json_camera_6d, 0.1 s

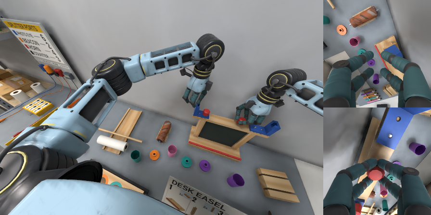R 384 61 508, -5 68 73, 4 74 -68, 0, tips 20 -7 128, 19 8 129, -19 10 130, -19 -15 130. L 142 -28 486, 0 67 74, 74 -50 45, 12, tips 19 14 131, 19 -14 131, -19 -14 131, -19 14 131. Base. Head 23 48. Camera 690, 0 -67 -74
{"right": {"position": [0.384, 0.061, 0.508], "rotation": [0.998, 0.005, 0.069, 0.043, 0.736, -0.675], "gripper": 0.000, "thumb": [0.020, -0.007, 0.128], "index": [0.019, 0.008, 0.129], "middle": [-0.019, 0.010, 0.130], "ring": [-0.019, -0.015, 0.130]}, "left": {"position": [0.142, -0.028, 0.486], "rotation": [-0.671, -0.549, 0.498, 0.741, -0.502, 0.446], "gripper": 0.012, "thumb": [0.019, 0.014, 0.131], "index": [0.019, -0.014, 0.131], "middle": [-0.019, -0.014, 0.131], "ring": [-0.019, 0.014, 0.131]}, "base": [0.000, 0.000, 0.000], "head": [0.397, 0.837]}

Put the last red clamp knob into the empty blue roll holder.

{"right": {"position": [0.385, 0.062, 0.510], "rotation": [0.998, 0.005, 0.069, 0.043, 0.736, -0.676], "gripper": 0.000, "thumb": [0.018, 0.000, 0.125], "index": [0.019, -0.005, 0.122], "middle": [-0.019, -0.005, 0.122], "ring": [-0.019, 0.002, 0.123]}, "left": {"position": [0.142, -0.028, 0.486], "rotation": [-0.671, -0.550, 0.497, 0.741, -0.502, 0.445], "gripper": 0.012, "thumb": [0.019, 0.014, 0.131], "index": [0.019, -0.014, 0.131], "middle": [-0.019, -0.014, 0.131], "ring": [-0.019, 0.015, 0.131]}, "base": [0.000, 0.000, 0.000], "head": [0.396, 0.837]}
